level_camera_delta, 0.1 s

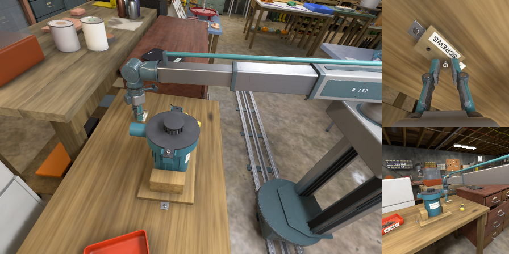R -181 576 653, 0 100 0, 67 0 -74, 22. Base. Camera 607, 8 69 72, 99 -11 0

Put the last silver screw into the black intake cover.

R500500500500500500485
